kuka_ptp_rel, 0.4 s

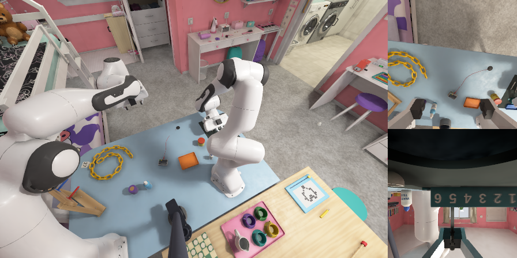R joints -45 33 20 130 -23 90 3, 293 -521 69, -93 11 -35, -12 -99 0, 4. L joints 32 29 6 82 -3 69 39, 619 -63 302, 0 0 -100, 0 -100 0, 80. Camera -98 -39 904, 50 -32 -81, -54 -84 0

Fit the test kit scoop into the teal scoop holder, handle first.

R: PTP_REL {A1 -0.02, A2 0.15, A3 -0.11, A4 -0.05, A5 -0.13, A6 -0.10, A7 -0.02}
R: GRIP(0.1)
